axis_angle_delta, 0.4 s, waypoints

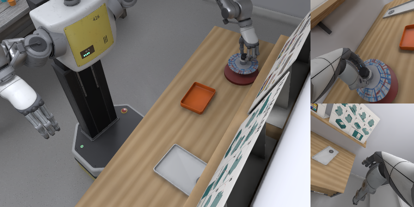R 443 -409 496, 0 0 -100, 100 0 0, 104, tips 9 -10 133, 25 112 135, 7 113 135, -11 113 131. L 576 545 125, 0 1 -100, -91 42 1, 39, tips 14 -23 134, 25 -78 136, 7 -78 136, -11 -79 132. Base. Camera 1070 -522 1187, -46 41 -78, 73 68 -7

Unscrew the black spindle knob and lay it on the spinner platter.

right position: 0.0 0.0 0.0; rotation: 0.87 0.49 0.09 0.1
left position: 0.1 0.0 0.0; rotation: -0.01 0.01 -1.00 39.2; thumb: 0.0 0.0 0.0; index: 0.0 0.0 0.0; middle: 0.0 0.0 0.0
base: 0.0 0.0 0.0
